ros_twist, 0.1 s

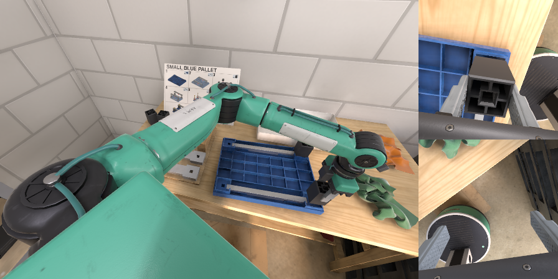R 549 -372 1044, 0 0 -100, 0 -100 0, 110. L 556 -80 908, 0 0 -100, -89 -46 0, 49. Base. Head 39 46. Camera 111 49 1424, 54 44 -72, 63 -78 0

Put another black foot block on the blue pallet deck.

right_twist: {linear: {x: 0.000, y: 0.000, z: 0.000}, angular: {x: 0.00, y: 0.00, z: 0.00}}
right_gripper: {position: 0.110}
left_twist: {linear: {x: -0.007, y: 0.006, z: -0.053}, angular: {x: 0.00, y: 0.00, z: 0.00}}
left_gripper: {position: 0.039}
cmd_vel: {linear: {x: 0.000, y: 0.000}, angular: {z: 0.00}}
head: {pan: 0.00, tilt: 0.00}
